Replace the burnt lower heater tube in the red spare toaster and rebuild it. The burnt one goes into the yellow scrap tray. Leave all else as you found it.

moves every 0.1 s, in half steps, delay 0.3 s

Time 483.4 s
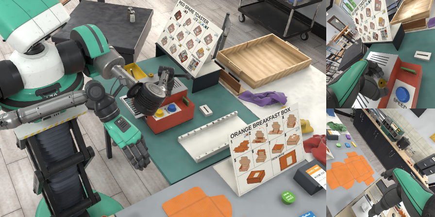C543 R489697419500600499582500443096t515488623i521606624m504606625r487607622l472604602e388664406 L525780588500600500490500400037t517481625i523429625m506429625r490460566l478460559e502704486

Lt500499500
L495498508
L487498525
L481500533
L484500532
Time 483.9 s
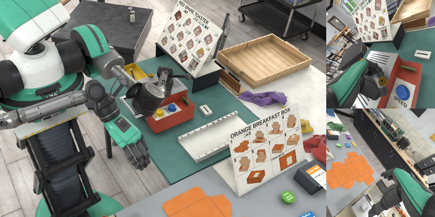C543 R489697420500600499582500443096t515488623i521606624m504606625r487607622l472604602e388664406 L524780587500600500490500400035t515478625i523429625m506429625r490460566l478460559e501704486

L492500531t500495499
L503498528t500491499
L515500521t502491499
L525498516t505489499
L533500507t508488499
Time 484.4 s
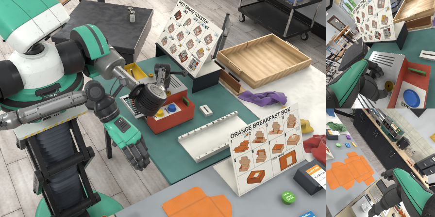C543 R489697419500600499582500443096t515488623i521606624m504606625r487607622l472604602e388664406 L521780594500600499490499400041t512484625i523429625m506429625r490460566l478460559e503708490

L535500497t509493499e511482505
L535500487t513495500
L531500477t518496500
L526498471t522498501
L518498469t524501502
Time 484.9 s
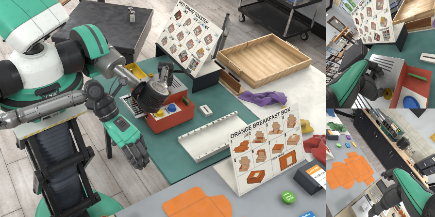C543 R489696420500600499582499443096t515488623i521606624m504606625r487607622l472604602e388664406 L525780597499600500490500401031t502475622i523429625m506429625r490460566l478460559e505707493

L509498470t526506503
L501498472t527510503
L495498478t528515504
L493500486t527519504
L494504494t525522504
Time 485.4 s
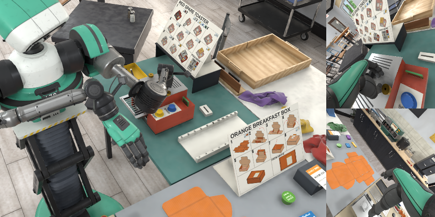C543 R489696420500600499582499443096t515488623i521606624m504606625r487607622l472604602e388664406 L524780593499600501490501401019t505462620i523429625m506429625r490460566l478460559e504706490

L500506504t522524503
L508508510t519526502
L519508512t516525502
L528510508t514523501
L537510505t513520501
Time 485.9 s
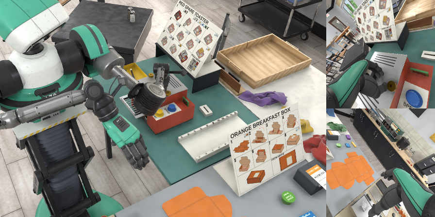C543 R489696420500600499582499443096t515488623i521606624m504606625r487607622l472604602e388664406 L520778595499600501490501400026t520469622i523429625m506429625r490460566l478460559e503707489

L543510496t514517500m500494502
L548512488
L546512477t520512500m500494502
L542510468t524510500m500495501
L532510461t527509501m500499500
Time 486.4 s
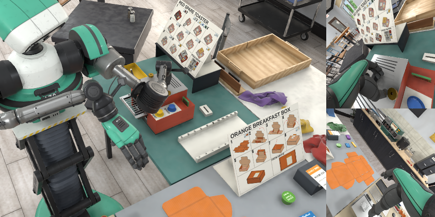C543 R488696420500600499582499443096t515488623i521606624m504606625r487607622l472604602e388664406 L523778598499600501490501401038t510483624i523429625m506431625r490460566l478460559e505708493

L524510458t529510501m500502499
L513510461t532512502
L505510465t532515502
L498510477t532512502
L482512498t510500500
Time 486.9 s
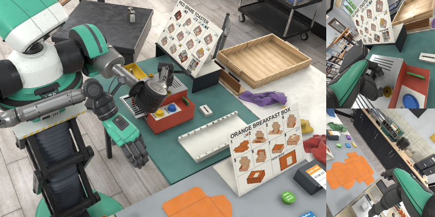C543 R488696420500600499582499443096t515488623i521606624m504606625r487607622l472604602e388664406 L524778595498600501489501401031t503474622i523429625m506427625r490460566l478460559e504706491

L476502515t487491500
L479498522t482489500
L487496525
L497496527t492489499
L513498525t494485498
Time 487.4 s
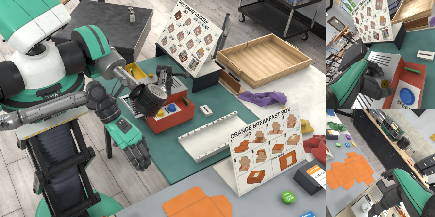C543 R490697419500600499582500443096t515488623i521606624m504606625r487607622l472604602e388664406 L523780592500600500490500400043t527486625i523429625m506428625r490460566l478460559e502706488

L526500519t498483498
L533498512t502481498
L536498504t508479498
L534496495t514478498
L532496487t520476498
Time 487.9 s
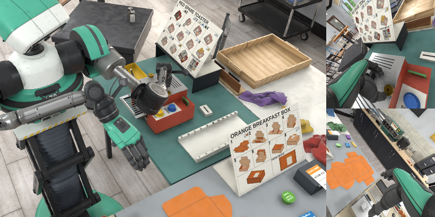C543 R489697419500600499582500443096t515488623i521606624m504606625r487607622l472604602e388664406 L523780595499600499490499401045t504488624i523429625m506428625r490460566l478460559e504708492

L525498483t524475498
L517500480t526476498
L503508476t527480498
L495508471t528484498
L495508471t529488498
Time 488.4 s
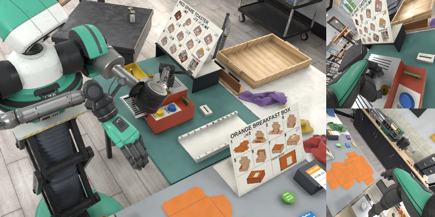C543 R488696419500600499582499443096t515488623i521606624m504606625r487607622l472604602e388664406 L526779593499600500490500401033t499477622i523429625m506428625r490460566l478460559e504706491

Lt529495498
L513506491t526501499
Lt517502499
Lt496509503
Lt487513504
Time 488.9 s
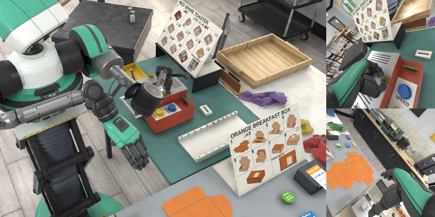C543 R488696419500600499582500443096t515488623i521606624m504606625r487607622l472604602e388664406 L524778587500600500490500401020t525464621i523429625m506428625r490460566l478460559e501704485

Lt486511504
L495496497t488507501
L495496497
Lt496501500
hold
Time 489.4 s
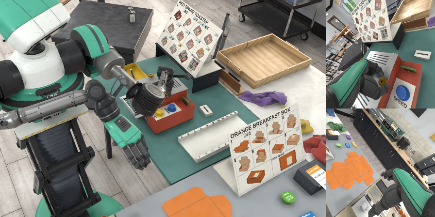C543 R489696420500600499582500443096t515488623i521606624m504606625r487607622l472604602e388664406 L524780587500600500490500400033t521476624i523429625m506428625r490460566l478460559e501704486

hold
hold
L496500502
L489500517
L482498531
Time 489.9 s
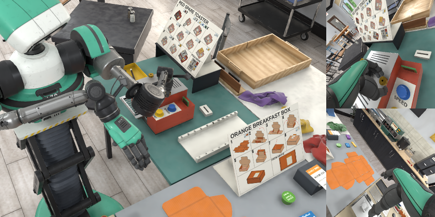C543 R490697420500600499582500443096t515488623i521606624m504606625r487607622l472604602e388664406 L524779587500600500490500400034t515478624i523429625m506428625r490460566l478460559e500704485

L482498536
L488500530
L498500525t501496500
L509500523
L520498517t502494499
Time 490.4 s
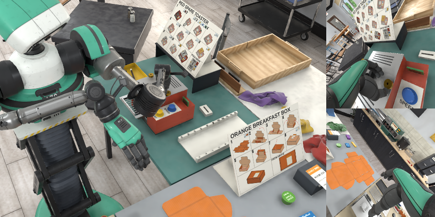C543 R489697419500600499582500443096t515488623i521606624m504606625r487607622l472604602e388664406 L521779592500600500490500400038t514481625i523429625m506428625r490460566l478460559e502707488

L529498511t504492499
L534500503t507491499
L535500494t511490499
L532502483t515492500
L528504475t519494501
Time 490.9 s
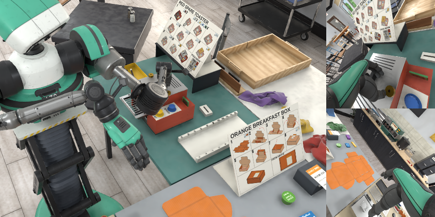C543 R489696419500600499582500443096t515488623i521606624m504606625r487607622l472604602e388664406 L523779596499600500490500400038t506481624i523429625m506429625r490460566l478460559e504709492

L519504470t522498501
L512504470t524501502
L503504473t526505502
L495504478t527510503
L491506485t528514503e495494492
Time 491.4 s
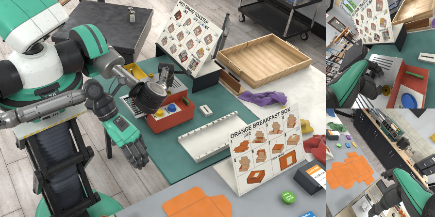C543 R489696420500600499582499443096t515488623i521606624m504606625r487607622l472604602e388664406 L525779594499600501490500401023t502467621i523429625m506429625r490460566l478460559e504707491

L490506494t525518503
L495506504t522521503
L502506508t518523503
L511508512t515522503
L521508511t512520502
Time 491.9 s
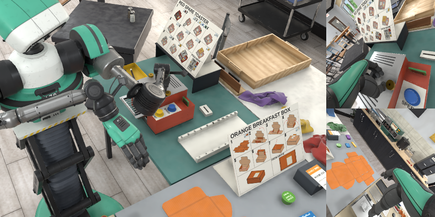C543 R489696420500600499582499443096t515488623i521606624m504606625r487607622l472604602e388664406 L520778593499600501490501400022t519465621i523429625m506429625r490460566l478460559e502707488

L531508508t511517501
L539508501t511514500
L545510493m500495502
L546510484t516508500
L541508474t520506500m501496501
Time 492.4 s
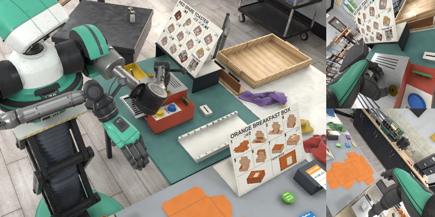C543 R488696419500600499582499443096t515488623i521606624m504606625r487607622l472604602e388664406 L521778597499600501490501401037t516482625i523429625m506432624r490460566l478460559e504709492

L535508468t525505500
L525506464t528505501m500501499
L518506461t530506501
L505508470t531500501
L483508489t504494500m500501500
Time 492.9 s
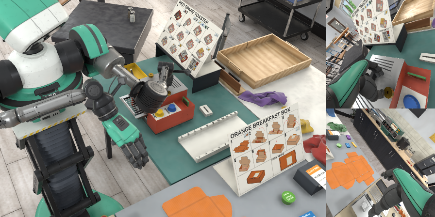C543 R488696420500600499582499443096t515488623i521606624m504606625r487607622l472604602e388664406 L525778595498600501489501401038t503481623i523429625m507427626r490460566l478460559e504707492

L472502503t487492500
L469498511t484493500
L475498517t488495499
L482498524
L497498527t494491499
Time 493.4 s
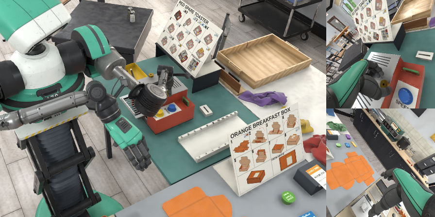C543 R490697419500600499582500443096t515488623i521606624m504606625r487607622l472604602e388664406 L524780590500600500490500400039t525482625i523429625m506429625r490460566l478460559e502706487

L511500524t497492499
L521500518t499494499
L527500510t503495500
L529500499t504498500
L531500489t507500501
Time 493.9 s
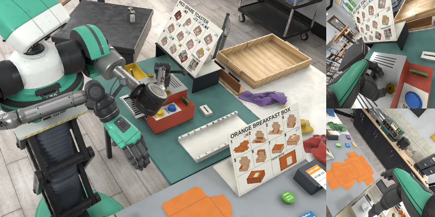C543 R489697419500600499582500443096t515488623i521606624m504606625r487607622l472604602e388664406 L522779596500600500490500400033t510477624i523429625m506430625r490460566l478460559e503709491

L527500479t509504501
L520500472t511508502
L505502470t507511502
L492504469t504514503
L478502467t500515503
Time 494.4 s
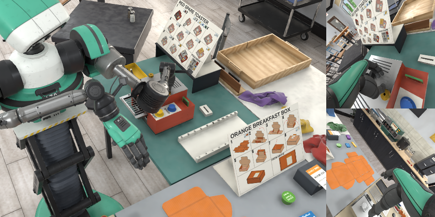C543 R489696420500600499582500443096t515488623i521606624m504606625r487607622l472604602e388664406 L527779595500600500490500400023t514467622i523429625m506429625r490460566l478460559e505707492

L470500469t497509501
L478500479t495503500
L491500492t496497499
hold
Lt499496500
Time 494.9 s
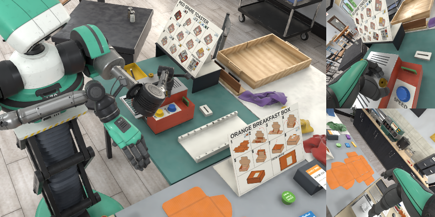C543 R489697419500600499582500443096t515488623i521606624m504606625r487607622l472604602e388664406 L524779587500600500490500400038t519482625i523429625m506429625r490460566l478460559e501705486

Lt499498500
hold
hold
L503500499
hold
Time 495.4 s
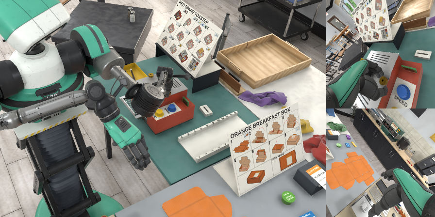C543 R490697420500600499582500443096t515488623i521606624m504606625r487607622l472604602e388664406 L524779587500600500490500400034t515478624i523429625m506429625r490460566l478460559e500705485

L503502499
hold
L500500500
hold
L496498507
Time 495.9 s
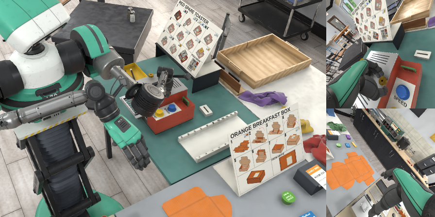C543 R489697419500600499582500443096t515488623i521606624m504606625r487607622l472604602e388664406 L524780587500600500490500400034t515478624i523429625m506429625r490460566l478460559e500704485

L489500521
L481500533
L483500534
L491498530
L502498527t501493499
L512498522t502492499
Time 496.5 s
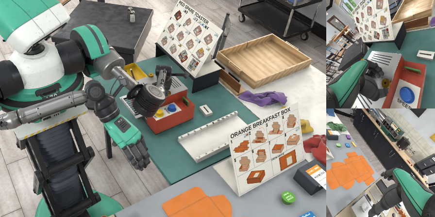C543 R489697419500600499582500443096t515488623i521606624m504606625r487607622l472604602e388664406 L522780591500600500490500400039t515483625i523429625m506429625r490460566l478460559e501707487

L523498517t504490499
L531498510t506487499
L536498504t510484499
L537498495t515481499
L535500487t520479499
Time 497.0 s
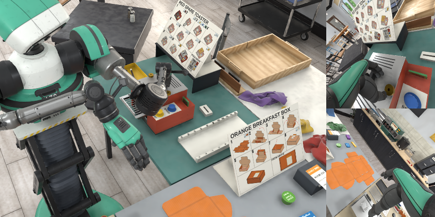C543 R489697419500600499582500443096t515488623i521606624m504606625r487607622l472604602e388664406 L523780595499600499490499401044t506488624i523429625m506429625r490460566l478460559e504709492

L529502481t525477499
L517508477t527480499
L508508479t529482498
L499508483t531485498
L491510492t530486497
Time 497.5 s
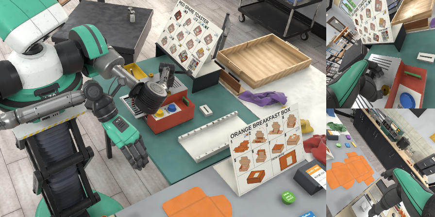C543 R488696419500600499582499443096t515488623i521606624m504606625r487607622l472604602e388664406 L526778593498600500490500401035t500478622i523429625m506429625r490460566l478460559e504707491

L482514505t519487496
L482512517t510492497
L480506523t503498499
L484504525t499503501
L494504525t494505503
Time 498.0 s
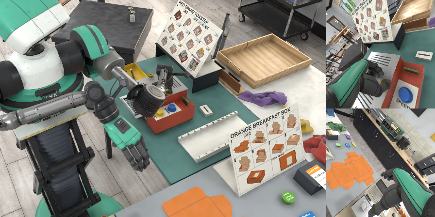C543 R489697419500600499582500443096t515488623i521606624m504606625r487607622l472604602e388664406 L524779590500600499490499401022t535465621i523429625m506429625r490460566l478460559e502706487

L506504520t489508504
L517502514t486509504
L523504505t485510503e511490509
L525502497t486509502
L523500486t487509502
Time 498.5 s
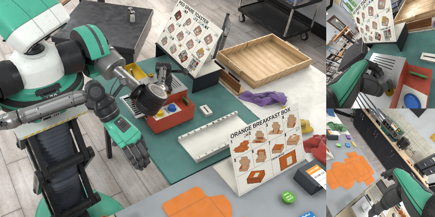C543 R489697419500600499582500443096t515488623i521606624m504606625r487607622l472604602e388664406 L523779596500600500491500400026t537469622i523429625m506429625r490460566l478460559e504709491

L518500479t485507501
L510500473t484506500
L496500473t485506500
L483500478t487507499
L472500484t489506499
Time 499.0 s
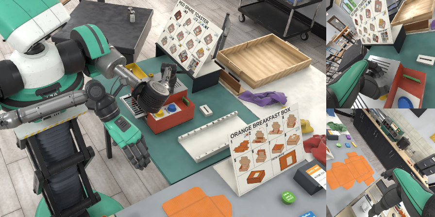C543 R490697420500600499582500443096t515488623i521606624m504606625r487607622l472604602e388664406 L529779594500600500491500400032t519476624i523429625m506429625r490460566l478460559e505707492

L467500493
L466498505t494498499
L473498513t502496500
L483500520t508495501
L492502521t509496501
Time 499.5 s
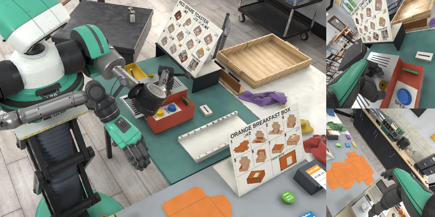C543 R489697419500600499582500443096t515488623i521606624m504606625r487607622l472604602e388664406 L524780590500600500491500400040t505483624i523429625m506429625r490460566l478460559e502706488

L503500521
L511498519t505497500
L523498517t506495499
L530500509t508493499
L536500499t511492499
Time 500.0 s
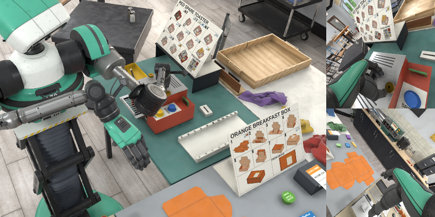C543 R489697419500600499582500443096t515488623i521606624m504606625r487607622l472604602e388664406 L521780595500600500490500400039t510482625i523429625m506429625r490460566l478460559e503709490

L538500489t515489500
L535500479t519491500
L529500473t524493501
L519504470t526496501
L513506465t528500502
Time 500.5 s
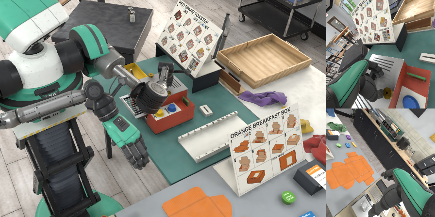C543 R489696420500600499582499443096t515488623i521606624m504606625r487607622l472604602e388664406 L525779596499600500490500401034t500477622i523429625m506429625r490460566l478460559e505708492

L503506459t529504502
L498506458t529509503
L504506467t528516504
Lt527519504
L511512490t518513501
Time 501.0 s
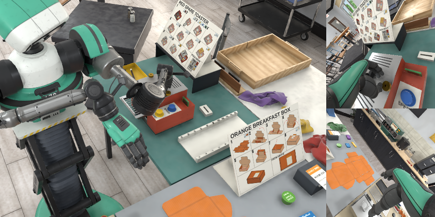C543 R489696420500600499582499443096t515488623i521606624m504606625r487607622l472604602e388664406 L523779591499600501490501401017t507460619i523429625m506429625r490460566l478460559e502706488

Lt492504501
Lt486499501
Lt486497500
L496496500t490498500
L496496500
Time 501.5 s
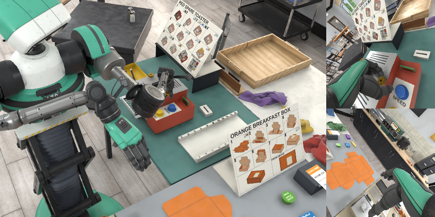C543 R490697419500600499582500443096t515488623i521606624m504606625r487607622l472604602e388664406 L525780587500600500490500400037t529481624i523429625m506429625r490460566l478460559e500705485

L497498501
hold
hold
hold
hold
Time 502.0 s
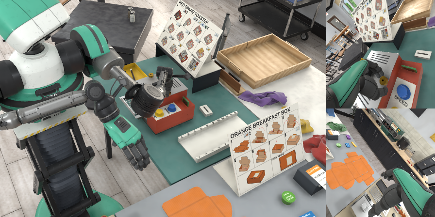C543 R489697419500600499582500443096t515488623i521606624m504606625r487607622l472604602e388664406 L524779587500600500490500400034t515478625i523429625m506429625r490460566l478460559e500705485

L492498516
L484500532
L481500538
L487500532
L497498527t500495499
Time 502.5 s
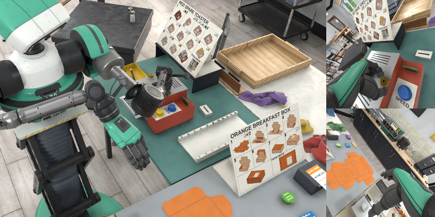C543 R489697419500600499582500443096t515488623i521606624m504606625r487607622l472604602e388664406 L523779589500600500490500400035t515478625i523429625m506429625r490460566l478460559e500706486

L508500524t501493499
L520500517t503493499
L527500510
L531500501t505496500m500496501
L533500493t508497500m500496501
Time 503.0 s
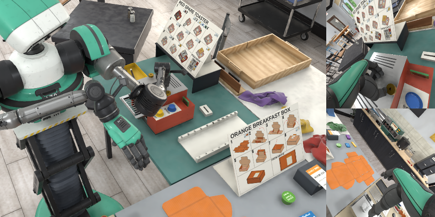C543 R489696419500600499582500443096t515488623i521606624m504606625r487607622l472604602e388664406 L521779596500600500490500400033t513478624i523429625m506432624r490460566l478460559e503710491

L529502481t511500501
L523502472t512505502m499500500
L506502468t507508502m500501500
L493500470t504513503
L478498479t499511502
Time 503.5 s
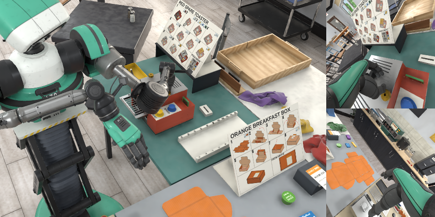C543 R489696420500600499582500443096t515488623i521606624m504606625r487607622l472604602e388664406 L527779596500600500490500400025t516468622i523429625m506427625r490460566l478460559e505708492

L472498492t497508501
L470500502t494505500
L472500511t493501499
L478500519t493497499
L488500523t495495499
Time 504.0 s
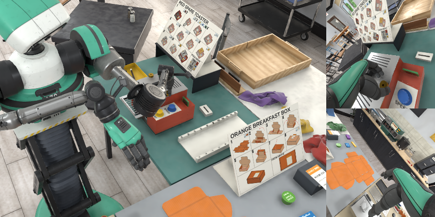C543 R489697419500600499582500443096t515488623i521606624m504606625r487607622l472604602e388664406 L524779590500600500490500400039t522483625i523429625m506428625r490460566l478460559e502707488

L498500525t498494499
L508500521t500493499
L518500516
L527500510t503495500
L532500502
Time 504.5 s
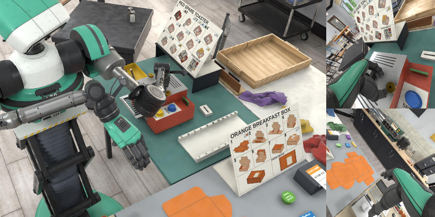C543 R489697419500600499582500443096t515488623i521606624m504606625r487607622l472604602e388664406 L521779595500600500490500400037t512481624i523429625m506429625r490460566l478460559e502710490

L533500493t509496501m500497500
L531502482t512498501m500499500
L526500474t517499502
L518500469t521501502
L510500469t523504503
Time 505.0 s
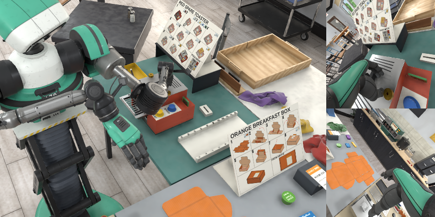C543 R489696420500600499582499443096t515488623i521606624m504606625r487607622l472604602e388664406 L525779597499600500490500400032t502475622i523429625m507428625r490460566l478460559e504709493

L501502472t525508503e493484481
L493504477t526513503
L490506486t528515503
L489508495t527517502
L493508507t524514501
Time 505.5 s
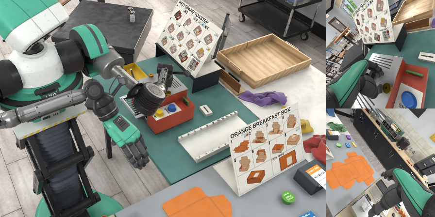C543 R489696420500600499582499443096t515488623i521606624m504606625r487607622l472604602e388664406 L523778593499600501490501401022t506466621i523429625m507428625r490460566l478460559e502707489

L496512517t515507500
L504512524t508504500
L511512524t504499500
L520510517t501495500
L527510510t498489500
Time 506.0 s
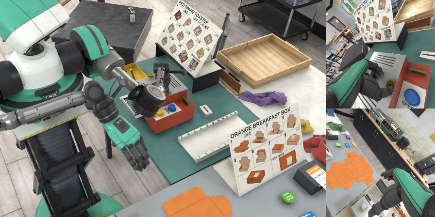C543 R489697419500600499582500443096t515488623i521606624m504606625r487607622l472604602e388664406 L520778594500600500490500400043t532487624i523429625m507428625r490460566l478460559e502708489

L532508502t497483500
L534508495t497479500
L527510487t497476499
L516510482t495479498
L502504478t494489498
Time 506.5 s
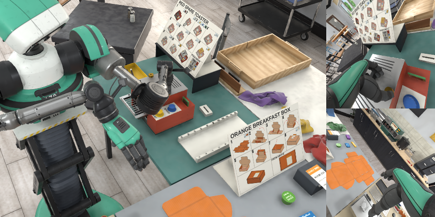C543 R489697419500600499582500443096t515488623i521606624m504606625r487607622l472604602e388664406 L525778596500600498490499401049t526493625i523429625m507428625r490460566l478460559e505708493

L489498476t492501500
L479498470t493507501
L471498467t490512502
L475500477t489512501
Lt489509500
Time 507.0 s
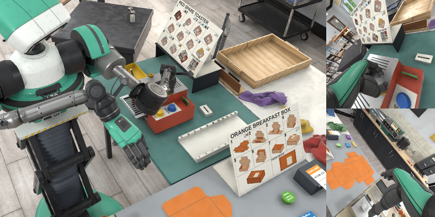C543 R490697420500600499582500443096t515488623i521606624m504606625r487607622l472604602e388664406 L527779591500600500491500400024t523467623i523429625m507428625r490460566l478460559e503706489

Lt498502500
Lt502499500
Lt503497500
hold
hold
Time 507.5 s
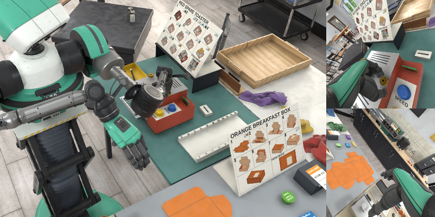C543 R489696420500600499582500443096t515488623i521606624m504606625r487607622l472604602e388664406 L524779588500600500491500400037t512480624i523429625m507428625r490460566l478460559e500705485

L501500498t501499500
L505502496
hold
hold
hold
